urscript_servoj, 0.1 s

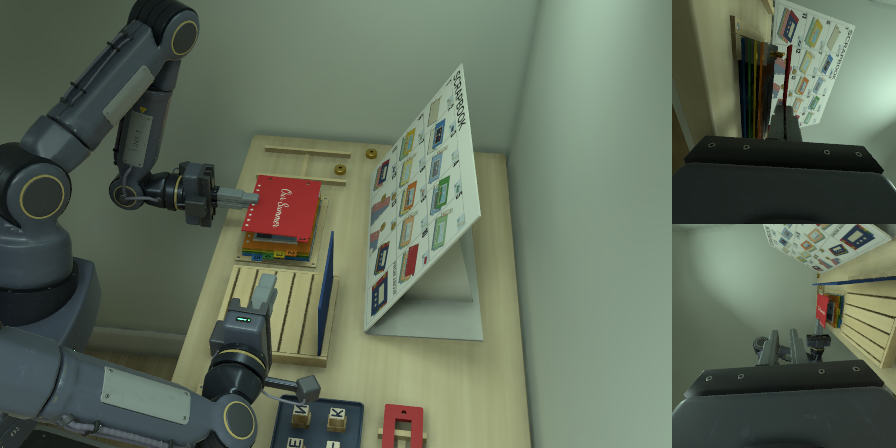R joints -9 52 3 88 77 71 135, 495 113 215, -12 99 0, 0 0 -100, 15. L joints 62 46 -19 134 117 103 -99, 327 450 59, 98 19 -4, 3 6 100, 1. Torso joints 466. Base. Camera 784 -551 966, -21 72 -66, 95 30 2
servoj([-0.1510, 0.9086, 0.0534, 1.5342, 1.3525, 1.2353, 2.3572]) # right
rq_move(221) # right
servoj([1.0790, 0.8013, -0.3315, 2.3311, 2.0435, 1.7924, -1.7223]) # left
rq_move(252) # left
set_torso([0.466])
set_base([0.000, 0.000, 0.0000])

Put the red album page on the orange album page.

servoj([1.0993, 0.8098, -0.3092, 2.3273, 2.0375, 1.7849, -1.7366]) # left
rq_move(255) # left
set_base([0.000, 0.000, -0.0003])
